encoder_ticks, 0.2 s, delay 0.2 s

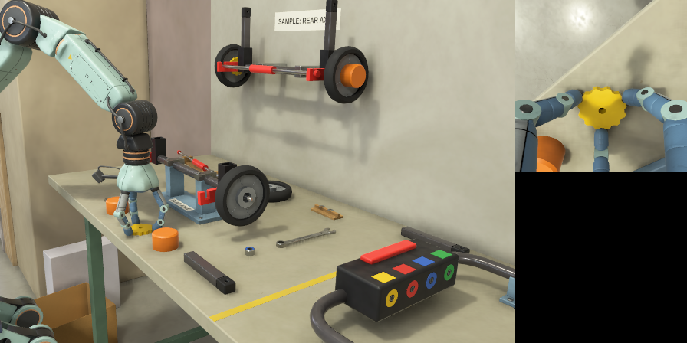R joints 55 34 89 12 50 -84, 295 -455 16, 0 0 -100, 93 37 0, 54, tips 0 -33 147, 31 18 147, -31 18 147. Torso joints 157. Base. Camera -109 -1444 422, 58 77 -25, 80 -60 2
2678,2439,3063,2183,2621,1090,54,0,-33,147,31,18,147,-31,18,147,157,0,0,2048

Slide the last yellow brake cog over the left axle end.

2678,2441,3061,2183,2622,1090,26,0,-13,140,7,4,136,-8,4,137,157,0,0,2048
